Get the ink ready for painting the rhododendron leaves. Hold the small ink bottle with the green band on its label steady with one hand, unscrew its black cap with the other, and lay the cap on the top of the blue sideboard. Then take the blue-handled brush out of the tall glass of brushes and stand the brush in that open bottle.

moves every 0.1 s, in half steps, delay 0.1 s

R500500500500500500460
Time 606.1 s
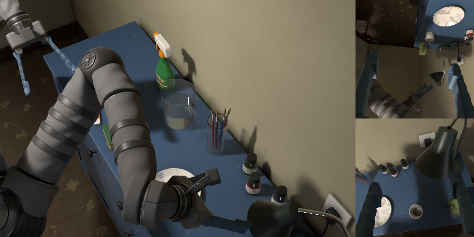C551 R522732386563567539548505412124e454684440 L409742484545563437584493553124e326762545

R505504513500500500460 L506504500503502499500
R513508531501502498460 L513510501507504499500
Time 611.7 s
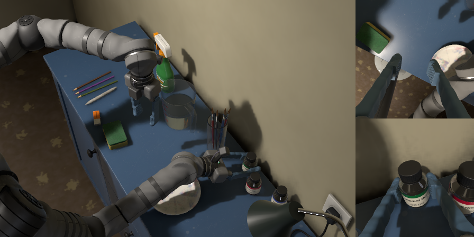C551 R555827474588538530533500405040e430813407 L470784488500600500579500439048e392723517

hold
hold
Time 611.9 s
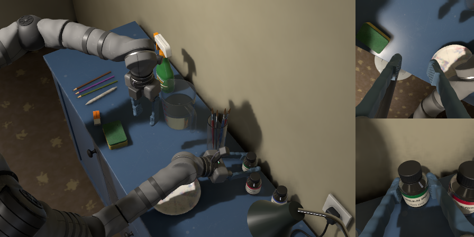C551 R555827474588538530533500405040e430813407 L470784489500600500579500439048e392723517

hold
hold
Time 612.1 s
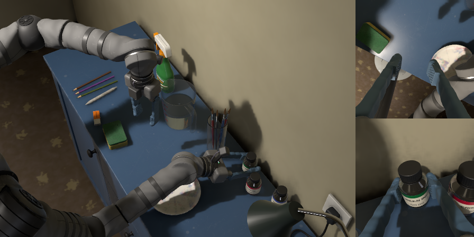C551 R555827474588538530533500405040e430813407 L470784489500600500579500439048e392723517

R487488495
R472476490
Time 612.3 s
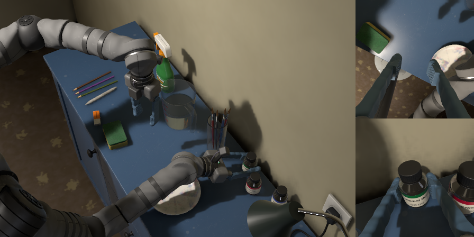C551 R555827474588538530533500405040e430813406 L470784489500600500579500439048e392723517

R449462483
R431458478
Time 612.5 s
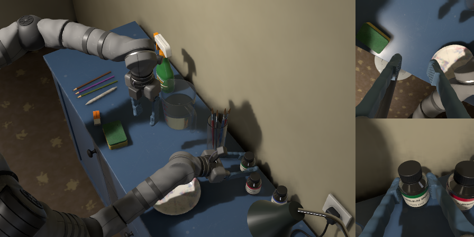C551 R551824472587538530533500406040e427814405 L470784489500600500579500439048e392723517

R415460480500498500500
R405464488500492500500
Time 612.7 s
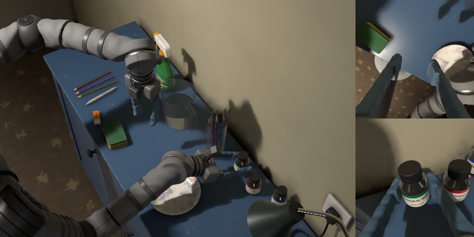C551 R544820470587538531533500406040e422816403 L470784489500600500579500439048e392723517

R399476503498486499500
R398486516500480500500
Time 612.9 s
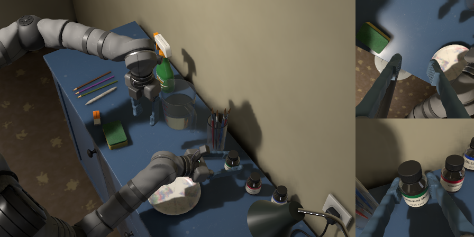C551 R536818470586538534536500407040e416818399 L470784489500600500579500439048e392723517

R398496526500476500500e442514456
R398498531500474500500 L503502499
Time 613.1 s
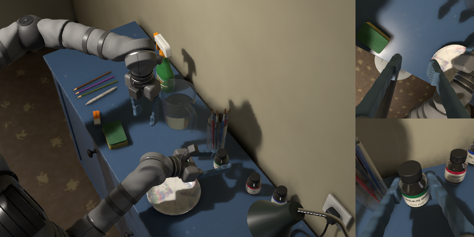C551 R527817472584538539542500409040e411819396 L470784489500600500579500439048e392723517

R397500535501472498500 L511510494
R397500535501472498500 L522520490
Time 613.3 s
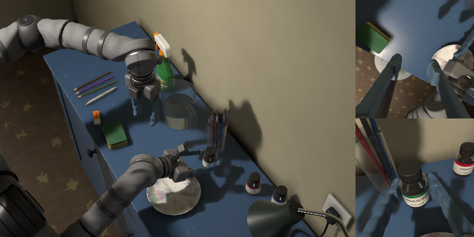C551 R518817474581538546549500413040e407820392 L470785488500600500579500439048e392724517

R397500535500472500500 L536534482
R397500535500472500500 L543540479
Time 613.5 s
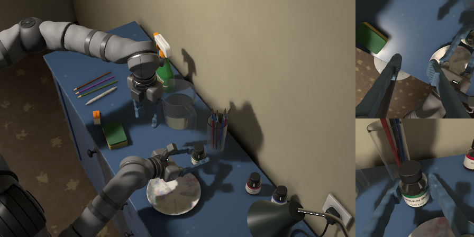C551 R509817477577537552556499417040e404821387 L473787487499600500579500439048e394725514

R397500535502472501500 L550546473
R400500532502472501500e474502454 L550546473
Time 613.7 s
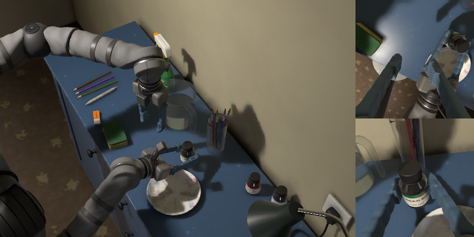C551 R500817480572537558563500422040e401821383 L477791485499600500579500439048e398727509

R413500526500476500500e479500463 L544540477
R432500521500482500500 L535530484
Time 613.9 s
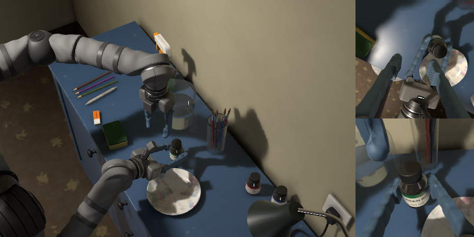C551 R492817483568537563568500427040e399821380 L481795483499600500579500439048e401729504

R460500513500488500500 L521518491
hold
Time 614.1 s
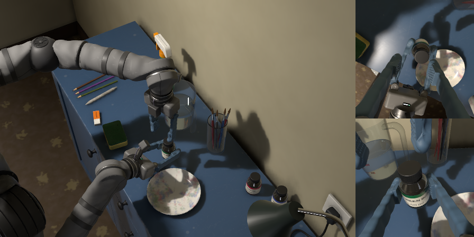C551 R487817484565537566571500430040e398821378 L484797482499600500579500439048e403730501

L504502500
hold
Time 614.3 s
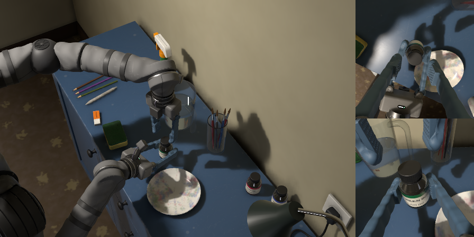C551 R487817484564537567572500431040e398821377 L484797482499600500579500439048e403731500

hold
L499512497
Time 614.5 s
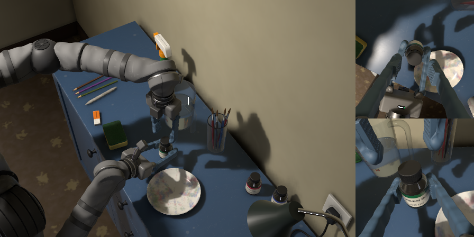C551 R487817484564537567572500431040e399821377 L484797482500600500579500439048e403731500

L498524499
L496536498
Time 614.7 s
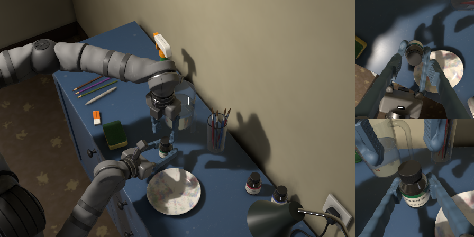C551 R487817484564537567572500431040e399821377 L484799481500600500579500439048e403732500

L498538499
L498536499
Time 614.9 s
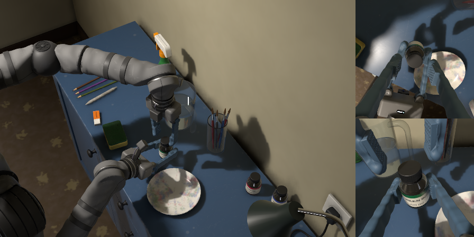C551 R487817484564537567572500431040e399821377 L484802481500600500579500439048e403734500

L500530500
L500520500
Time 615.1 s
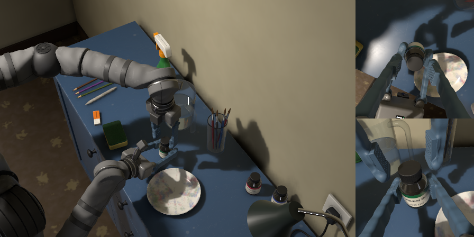C551 R487817484564537567572500431040e399821377 L484805481500600500579500439048e403735500

hold
hold
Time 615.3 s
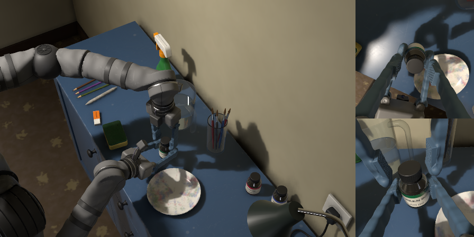C551 R487817484564537567572500431040e399821377 L484806481500600500579500439048e403736500

L500500500500500500460
L500500500500500500460
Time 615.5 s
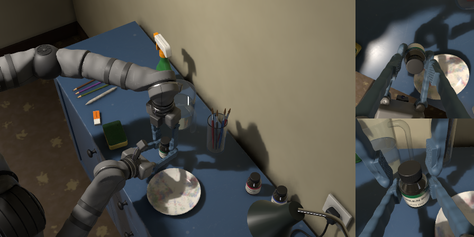C551 R487817484564537567572500431040e399821377 L484806481500600500579500439048e403736500

L500500500500500500460
L500500500500500500460
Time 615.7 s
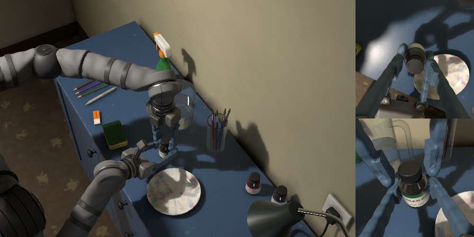C551 R487817484564537567572500431040e398821377 L484806481500600500579500439031e403736500

L500500500500500500490
L500500500500500500490
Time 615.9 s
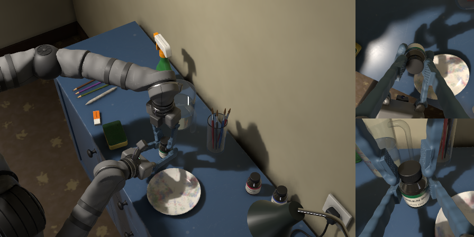C551 R487817484564537567572500431040e398821377 L484806481500600500579500439030e403736500

L500500500500500500490
hold
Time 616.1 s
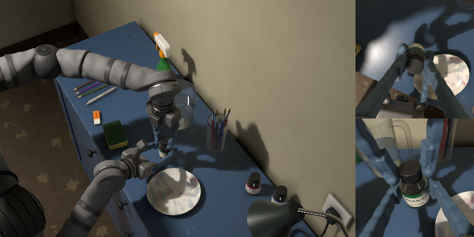C551 R487817484564537567572500431040e398821377 L484806481500600500579500439030e403736500

hold
hold
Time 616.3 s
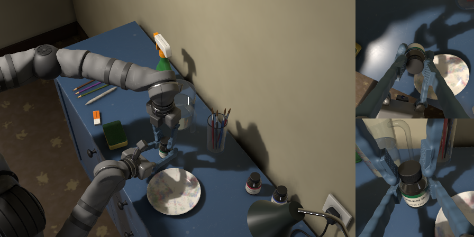C551 R487817484564537567572500431040e398821377 L484806481500600500579500439030e403736500

hold
L500500500500472500500
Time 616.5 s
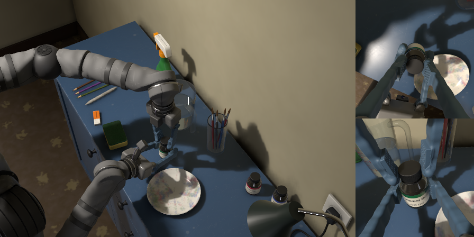C551 R487817484564537567572500431040e398821377 L484806481500600500579500439030e403736500

L500498500500440500500e497514503
R501500498500502500500 L500498500500404500500
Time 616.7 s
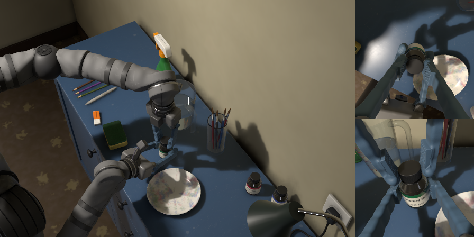C551 R487817484564537568573500431040e399821377 L484806481500600500586500449030e403736500

R500500500 L500498500500380500500
L499498502500368500500
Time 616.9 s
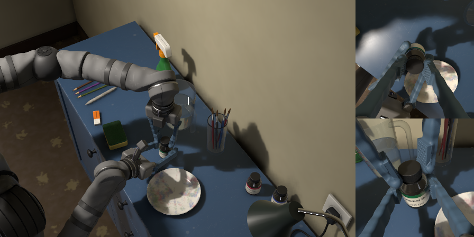C551 R487817484564537567572500431040e399821377 L484806481500600500598500480030e403738500

L500498500501366498500
L500498500500366500500e498520499
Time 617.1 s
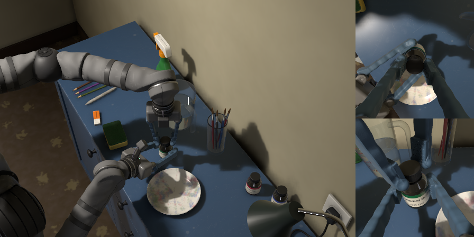C551 R487817484565537567572500430040e398821378 L484806481500600500598500521030e402739500

L500498500500366500500
L500498500500366500500e501510498
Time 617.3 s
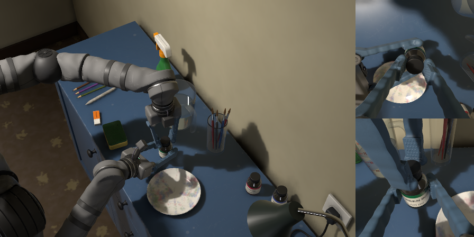C551 R487817484565537567572500430040e398821378 L484806481500600499582500557030e402741500

L500496500502366501500e500502500
L500496500502366501500e500494500
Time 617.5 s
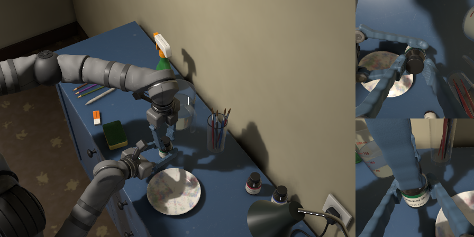C551 R487817484565537567572500430040e398821377 L484806481500600499553500584030e402742500

L500496500502366501500
L500496500502366501500e500496500
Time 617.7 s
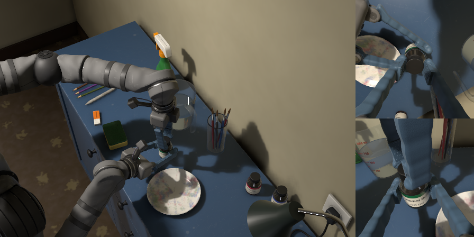C551 R487817484565537567572500430040e398821377 L484806481500600500516500599030e402741500

L498496499502366501500e501500498
L498496499502366501500e500494500
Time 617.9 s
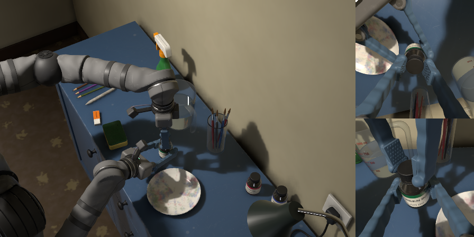C551 R487817484564537567572501430040e398821377 L484806481500600500477500597030e402742500

L498496499500366500500e501498498
L500496500499366502500e503492499
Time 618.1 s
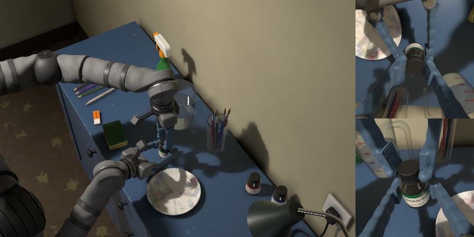C551 R487817484564537567572501430040e398821377 L484806481501600500441500580030e402742500

L500496500499366502500
L498494499501366503500
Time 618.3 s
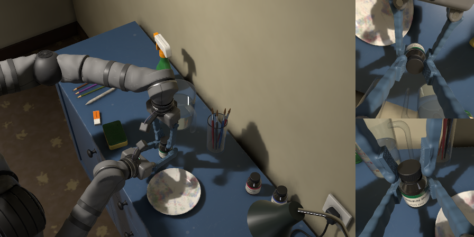C551 R487817484564537567572501430040e398821377 L484806481501600500414501551030e402741500

L498494499501366503500e502496496
L498494499501366503500e503492497
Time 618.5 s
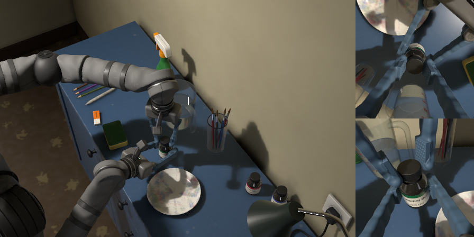C551 R487817484564537567572501430040e398821377 L484805481501600500401501513030e402742500

L500494500499366502500e503490497
L500494500499366502500e503492497
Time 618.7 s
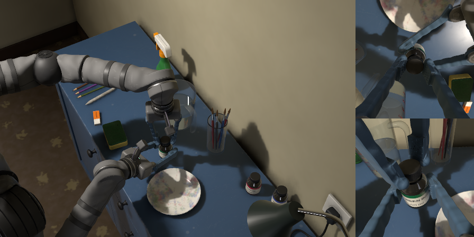C551 R487817484564538567572501430040e398821377 L484805481501600500404501474030e402741500

L500494500499366502500e503494497
L498494499499366502500e502498496
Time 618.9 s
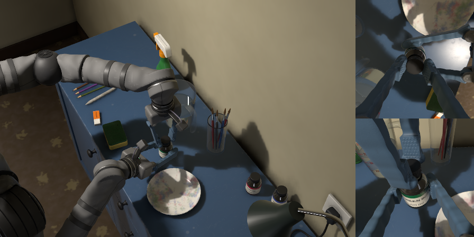C551 R487817484564538567572501430040e398821378 L484805481501600500421500438030e402741500

L498494499499368502500e502496496
L498494499499382502500e502498496
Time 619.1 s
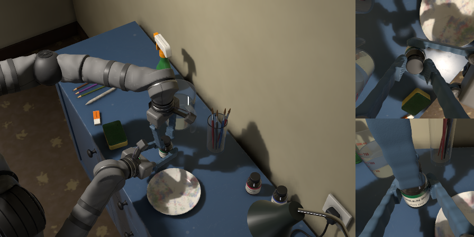C551 R487817484564538566572500430040e398821378 L484805481500600500452500412030e402741500

L500496500500402500500
L500500500500438500500
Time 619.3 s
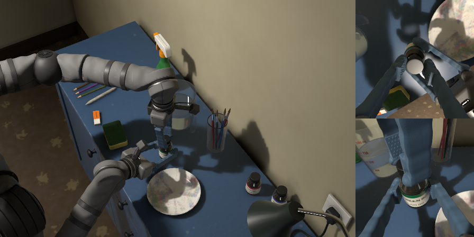C551 R487817484565537566572500430040e398821378 L484804481500600500482500402030e402741500

L500502500500468500500
L500502500
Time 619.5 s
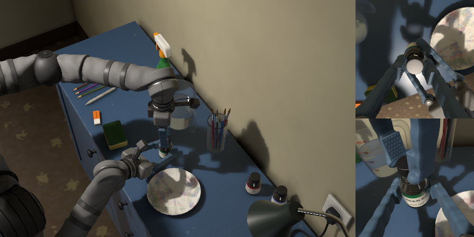C551 R487817484565537567572500430040e398821378 L484804481500600500495500400030e402742500

hold
hold
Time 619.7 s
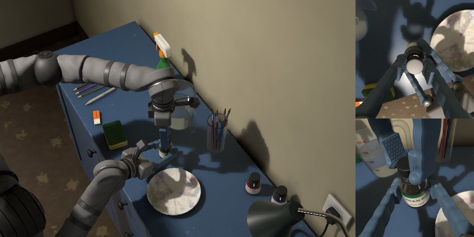C551 R487817484565537567572500430040e398821378 L484804481500600500496500400030e402742499

L498482504
L495466511
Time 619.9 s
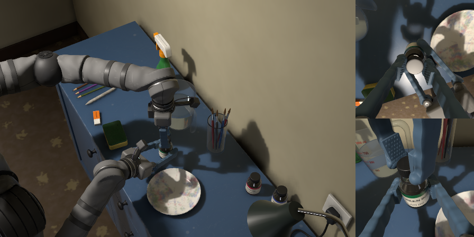C551 R487817484565537567572500430040e398821378 L484804481500600500496500400030e402741500

L484468539
R503500499 L472488566
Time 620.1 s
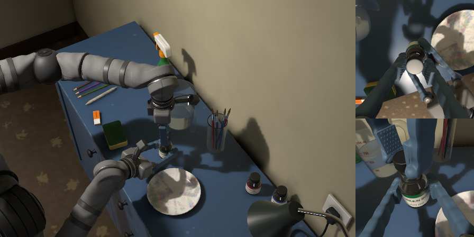C551 R487817484565537567572500430040e398821378 L483800483500600500495500400030e402739502

R520502493500504500500 L464524585
R542506487500508500500 L465556583
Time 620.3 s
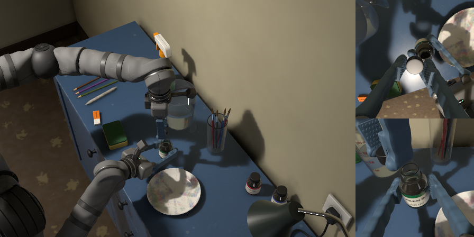C551 R487817484565537566572500430040e399821378 L480801491500600500496500400030e398740507

R568508479500512500500 L474586561
R582512476500514500500 L484606539
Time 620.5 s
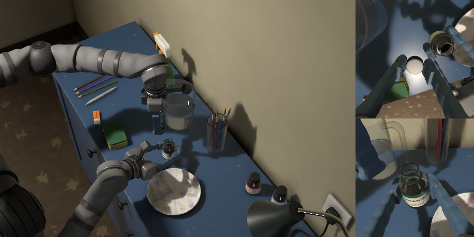C551 R493818483567537564569500428040e401821378 L477807497500600500496500400030e395744511

R590510473500516500500 L492614518
R591512473500518500500e532500527 L495610511
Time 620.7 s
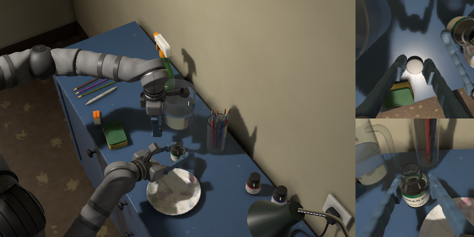C551 R500819480570537561566500425040e405821379 L476817499499600500496500400030e394749511

R592512472500518500500e531498530 L497590507
R590512471500518500500 L498566506
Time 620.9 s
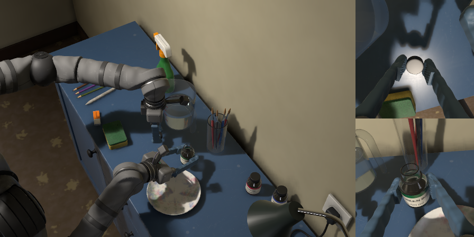C551 R508820478573537558562500422040e407821382 L476826500499600500495500400030e394754509

R590512471500518500500 L498544504
R590512471498518499500 L499530502500500500520
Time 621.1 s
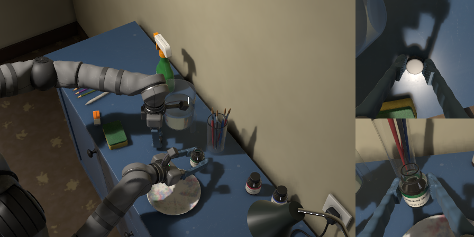C551 R516821476576537554558501418040e411821384 L476831500500600500496500400030e394757508

R590512473498518499500
R591512473500518500500 L500508500
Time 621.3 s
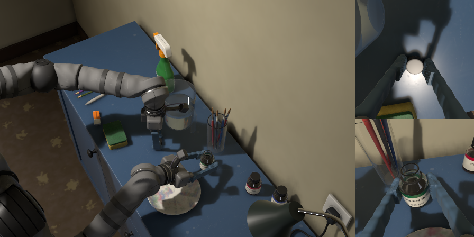C551 R524822473578538550554500416040e414821386 L476833500499600500496500400030e394758508

R591512473500518500500
R590512477500516500500
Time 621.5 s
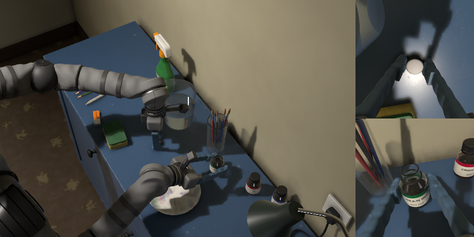C551 R532823471581537545549500413040e418820389 L476833500500600500495499400042e394758507

R581510488500512500500
R569510501500508500500
